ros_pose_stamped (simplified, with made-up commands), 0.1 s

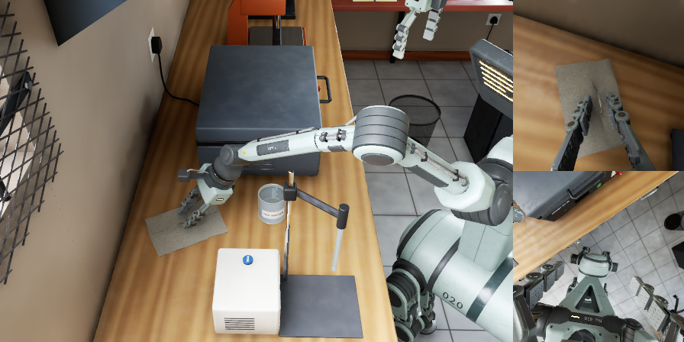R 408 11 325, 0 0 -100, 0 -100 0, 116. L 586 604 32, 41 35 -84, 89 -35 28, 26. Camera -119 1032 932, 53 -50 -68, -69 -72 -1
right_pose: {position: {x: 0.4076, y: 0.0107, z: 0.3253}, orientation: {x: -1.000, y: 0.000, z: 0.000, w: 0.001}}
right_gripper: {position: 0.1160}
left_pose: {position: {x: 0.5858, y: 0.6039, z: 0.0315}, orientation: {x: -0.774, y: -0.568, z: -0.279, w: 0.023}}
left_gripper: {position: 0.0264}

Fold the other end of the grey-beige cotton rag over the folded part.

right_pose: {position: {x: 0.4072, y: 0.0106, z: 0.3258}, orientation: {x: -1.000, y: 0.000, z: 0.000, w: 0.001}}
left_pose: {position: {x: 0.5853, y: 0.6047, z: 0.0323}, orientation: {x: -0.775, y: -0.567, z: -0.278, w: 0.028}}
